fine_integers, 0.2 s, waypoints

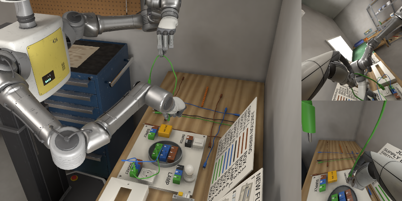R 612 69 210, -29 24 -93, 56 83 4, 0, tips 17 40 134, 18 61 135, 7 48 71, -11 44 62. L 582 79 475, 7 -34 -94, -20 92 -34, 0, tips 19 -47 123, 21 -58 125, 7 -49 68, -11 -47 60. Base. Camera 912 -895 966, -30 77 -56, 94 35 -3
61174,6875,20956,-8085,-26539,-2088,0,1680,3967,13366,1799,6069,13513,714,4767,7054,-1081,4440,6238,58212,7861,47549,-3312,30401,-5376,0,1888,-4655,12336,2080,-5822,12454,687,-4864,6774,-1063,-4678,6030,0,0,0

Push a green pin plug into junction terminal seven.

58508,7051,19769,-8709,-26481,-2108,0,2079,7558,11559,2434,2547,11504,714,4867,6754,-1081,4540,6038,57485,9678,44870,-3303,30407,-5377,0,2068,-6287,11498,2202,-4230,11568,688,-4802,6798,-1061,-4614,6042,1,-3,0
